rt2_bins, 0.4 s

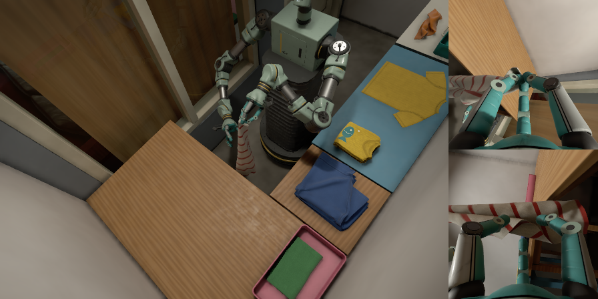R 593 -12 849, 55 83 6, -30 26 -92, 52, tips 0 -34 147, 29 17 147, -29 17 147. L 597 109 1184, 91 5 -41, 40 7 91, 0, tips 0 7 148, 1 -3 146, -8 -3 149. Base. Camera 1024 618 2204, -23 -42 -88, -68 72 -16

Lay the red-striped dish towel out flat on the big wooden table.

0 130 129 129 145 132 142 162 128 128 128 128 128 128 128 128 128 128 128 128 128 128 128 174 128 128 128 128 128 128 128 128 128 128 128 128
